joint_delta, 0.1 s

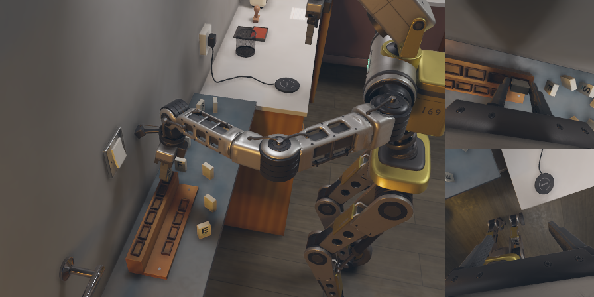R joints 123 61 -89 127 -59 104 -111, 300 -220 281, 0 0 -100, 0 -100 0, 110. L joints 87 47 -90 68 84 -77 27, 585 349 101, 20 2 -98, 10 -99 0, 39. Torso joints 422. Camera 171 1117 983, 22 -70 -68, -95 -31 1

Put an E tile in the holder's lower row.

L523500511505502470505499
